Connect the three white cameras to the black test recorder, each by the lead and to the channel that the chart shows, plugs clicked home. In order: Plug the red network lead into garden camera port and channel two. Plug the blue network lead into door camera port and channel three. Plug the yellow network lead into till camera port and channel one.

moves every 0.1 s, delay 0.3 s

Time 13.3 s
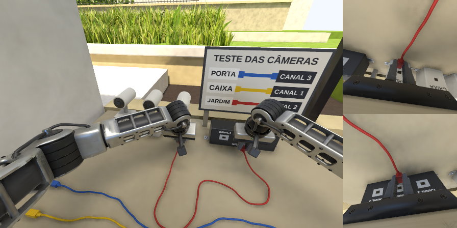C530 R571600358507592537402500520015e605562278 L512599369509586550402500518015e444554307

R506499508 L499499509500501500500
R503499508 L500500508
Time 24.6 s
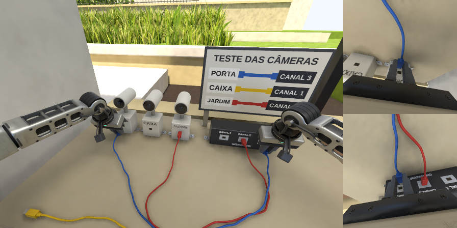C530 R590599354508592537402501519015e614561269 L446599383509588547402500519015e405550294

R504499508 L500499509
R502500508 L501500508
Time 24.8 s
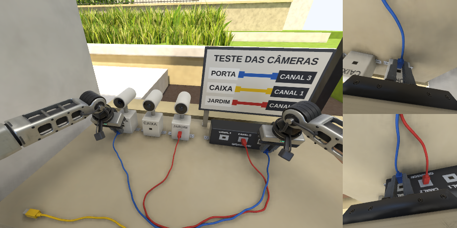C530 R592600356507592537402500518015e614561270 L445599385509588547402500520015e406550295

R501500508 L502500508
R502501509 L502500509
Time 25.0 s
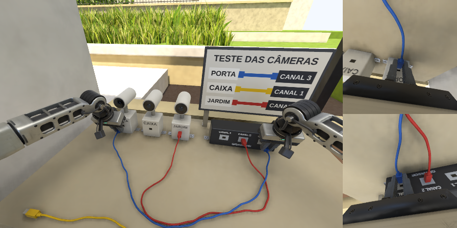C530 R593599358507592537402500518015e613560271 L445599387509587548402500520015e408550296

R502501510 L502500510
R502501510 L502500510
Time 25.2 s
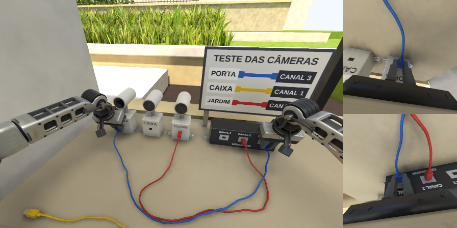C530 R593599360508592537402500519015e612560272 L445599389509588547402500519015e410550298

R502501511 L503500511
R502501511 L503501511
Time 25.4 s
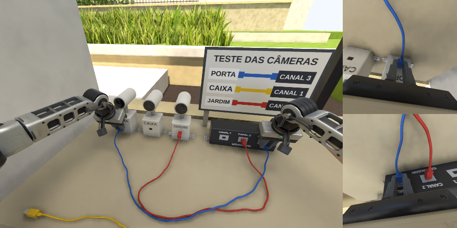C530 R594599361507593537402501518015e611560274 L445599390509588547402500519015e411550299

hold
hold
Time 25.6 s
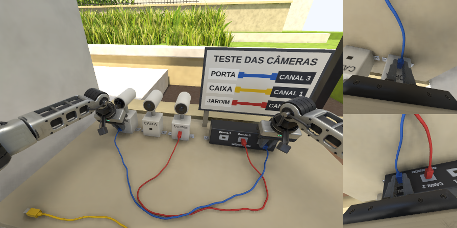C530 R594599362507593536402501519015e610560275 L445599391509588546402500520015e413550300

R501501506 L502501505
R501501503 L501501502
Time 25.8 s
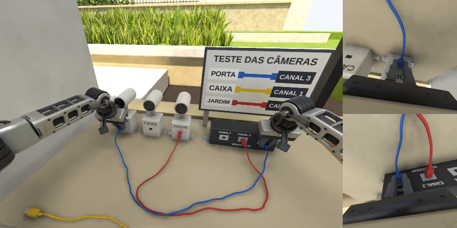C530 R594599363507593536402501518015e610560276 L446599392509588546402500519015e413550301

R500501501 L501500500
R500501499 L500500497
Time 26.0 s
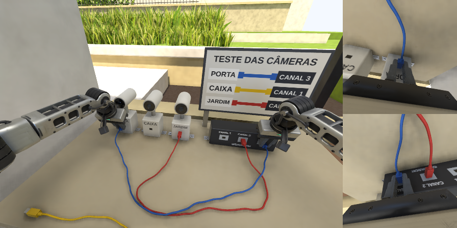C530 R594599363507593536402501518015e610560275 L446599392509588546402500519015e413550300

R500501498
hold
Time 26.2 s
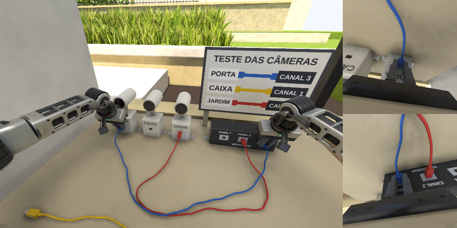C530 R594599362508593537402501518015e611560274 L445599391509588547402500519015e412550299

hold
R500501498499500500519 L500500497499501500519
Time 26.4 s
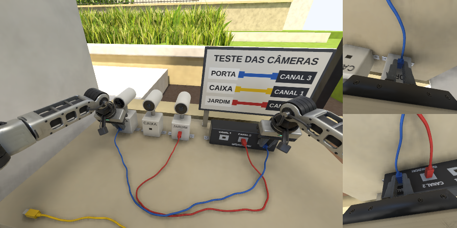C530 R594599361508592537402501519015e611560273 L445599391509587548402499519015e411550298

hold
L500500498
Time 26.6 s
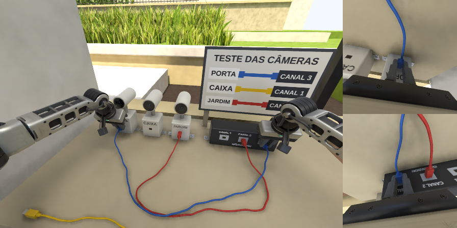C530 R594599361508592538402501519015e611560273 L445599391509587548402499519015e411550298

hold
R500499500500500500507 L500500500500500500507
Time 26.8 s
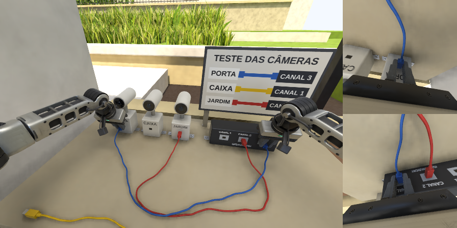C530 R594600361508592537402501519034e611560273 L445599390509587548402500520034e411550298

R499494498 L499495497
R499489494 L498489492
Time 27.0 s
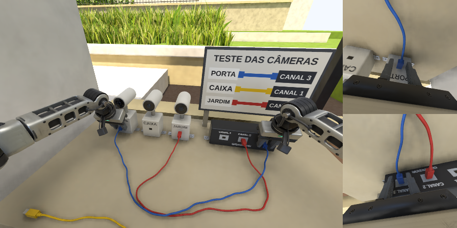C530 R594600361508593537402501519034e611560273 L445599390509588547402500520034e411550298

R500482487500501500500 L496483485500498500500
R501479481500503500500e510497489 L494480479500495500500
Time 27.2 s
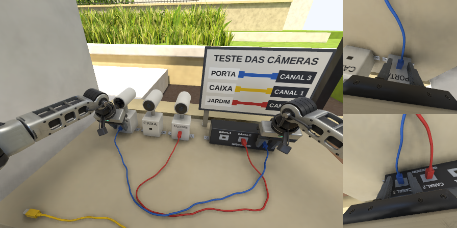C530 R594599361508593537402501518041e612559273 L445599390510588547402500520041e410550298

R506484474500508500500 L491485475500491499500
R511493470500513500503 L488494472500487499503
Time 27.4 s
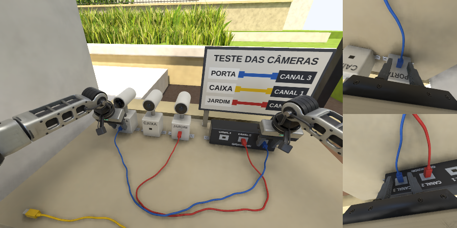C530 R593596359508592537402501519041e613558271 L445596388509587548402500520041e407548296

R515499467500516501500 L487500470499484500500
R516502465499518501500 L486503469499482500500
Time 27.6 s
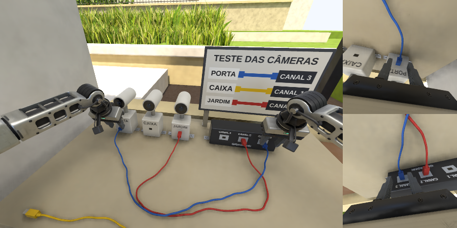C530 R594591355509592537402501522041e616558268 L443591383507587548401500515041e402547293

R517504464499518500500 L485504469499481500500
R517504464500518500500 L485504469500481500500
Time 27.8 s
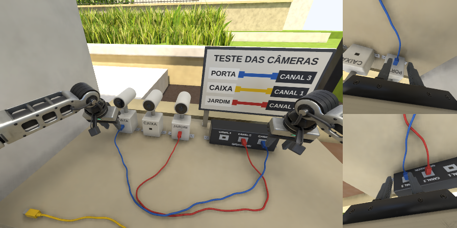C530 R597590348513592537405500533044e620557263 L440590376502587549400500504044e398547289

R518504464500518500500 L486503468500481500500
R517504464499518500500 L486503468499481500500
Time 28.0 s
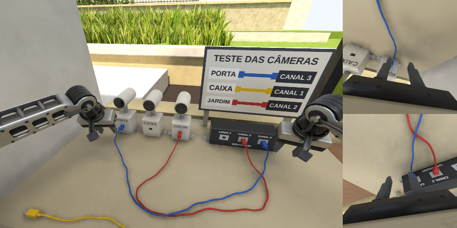C530 R600591340517592534411500545044e623557257 L437591370495587548400500490044e394547286

R517503465499518500500 L485504469499481500500
R517503464500518500500 L485504469499481499500
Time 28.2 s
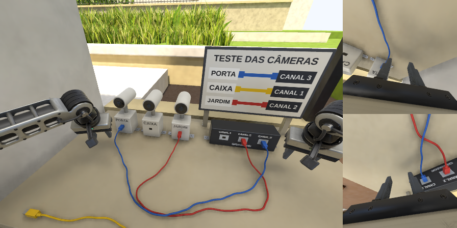C530 R604592332522592532418500557044e626555251 L434592363489587547403500476044e391547282

R517504464500518500500 L485504468499481499500
R517504464500519501500 L486503467500481500500
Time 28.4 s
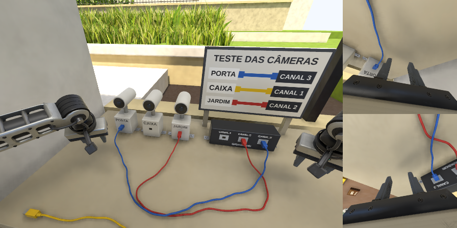C530 R608593324526592528426500568044e629552245 L431592356482587545407500462044e389547280

R517503464500519501500 L486504467500481500500
R516503463499518500500 L486504468499482500500
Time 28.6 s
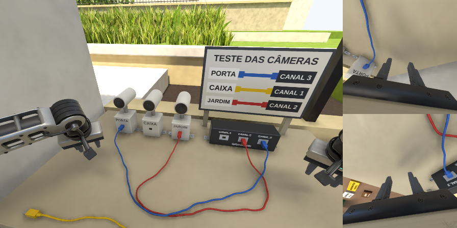C530 R612593316530592525436500577044e631548239 L428593349476588542414501449044e387547277

R516504463499518500500 L486503468499482500500
R516504464500518500500 L486503467499481500500
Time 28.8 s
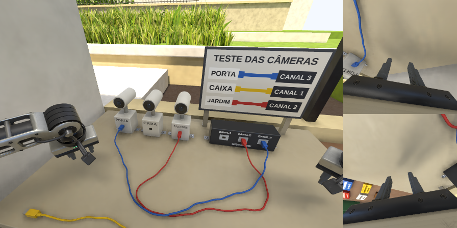C530 R615594308532592520448499585044e632543232 L425594341471588538422501438044e385547274

R516504464500518500500 L486503467499481500500
R516504463499518501503 L487504467499481500503
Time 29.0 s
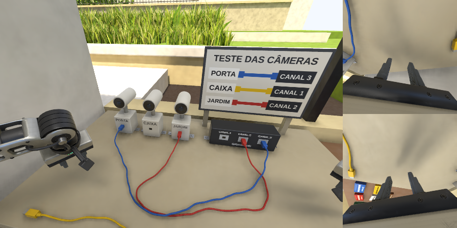C530 R619595300535592515460500592044e633537227 L422595335466588533431501428044e383546271

R516503463500518501500 L487504467499481500500
R515503464500518500500 L487503468500481500500
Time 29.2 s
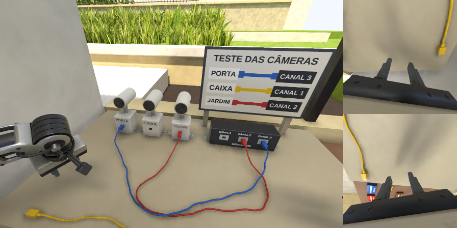C530 R622596292537592511473500596044e632530221 L418595327462588528442501418044e381546268

R514503465499518500500 L487503468500482500500
R514503468499516500500 L488503471499484500500
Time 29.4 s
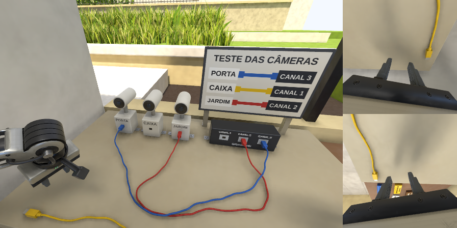C530 R626596284537593505487500599047e631523216 L416596320458588522454500411047e380545265

R511502476500512500500 L492502478499488500500
R506501485500507500500 L495501486500492500500
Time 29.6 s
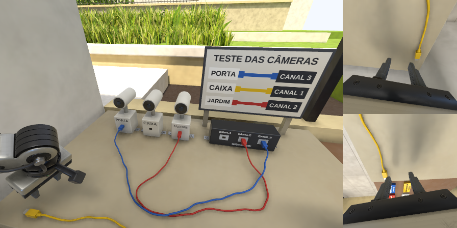C530 R629597277538592500500500600047e629517213 L413597313455588516467501405047e378544261

R503501493500503500500 L498501494500496500500
L499501498
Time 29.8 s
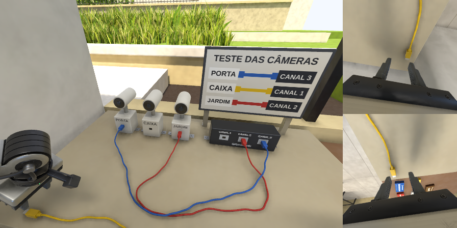C530 R632598270538592495512500599047e627513210 L410597307454588510478500402047e377543259

R500500500500501500500
hold
